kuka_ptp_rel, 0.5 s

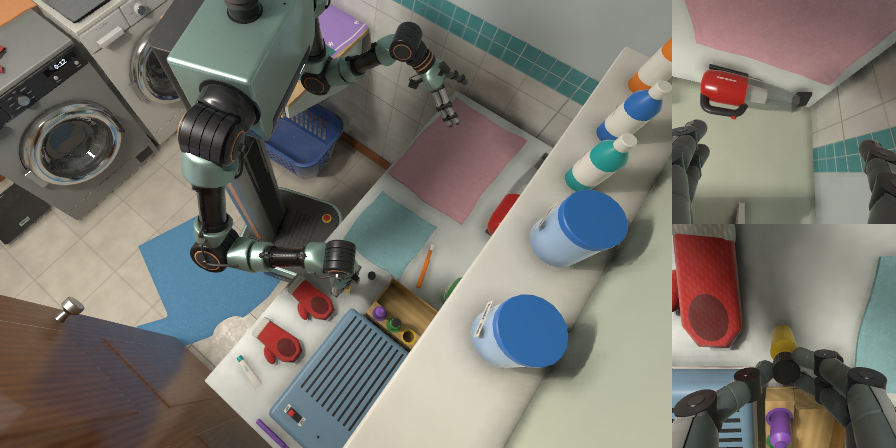R joints -9 26 119 27 -102 -62, 378 -317 959, 8 3 -100, 26 97 4, 14, tips 0 -16 145, 12 15 147, -12 15 146. L joints -1 1 136 0 -85 -89, 520 240 1146, 77 0 -64, -1 100 0, 126, tips 0 75 145, 12 -74 147, -12 -74 147. Torso joints 867. Base. Camera 433 -559 2033, -12 35 -93, 94 33 0

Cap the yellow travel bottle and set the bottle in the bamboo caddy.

R: PTP_REL {A1 0.80, A2 -0.70, A3 -0.99, A4 -0.33, A5 -1.16, A6 -0.58}
R: GRIP(0.0)
